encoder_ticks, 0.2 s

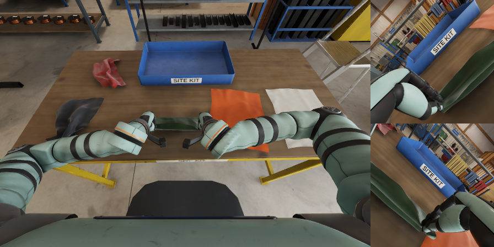R joints 58 39 -76 136 60 -128 144, 362 -60 89, 14 6 -99, 99 -1 14, 0, tips 12 35 106, 18 40 105, 4 42 107. L joints 36 45 -57 140 47 -120 119, 371 122 82, 16 -4 -99, -99 -2 -16, 0, tips 12 -31 104, 18 -40 105, 4 -40 104. Torso joints 303. Base. Head 0 55. Camera 98 0 557, 52 0 -86, 0 -100 0
2703,2494,1183,3595,2736,595,3687,0,12,35,106,18,40,105,4,42,107,2453,2562,1396,3636,2581,686,3402,0,12,-31,104,18,-40,105,4,-40,104,303,0,0,2048,2048,2673

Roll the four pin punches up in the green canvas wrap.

2703,2493,1183,3594,2738,593,3688,0,17,71,87,14,20,93,4,30,99,2451,2562,1396,3637,2581,684,3403,0,16,-60,89,16,-23,95,4,-32,99,303,0,0,2048,2048,2673
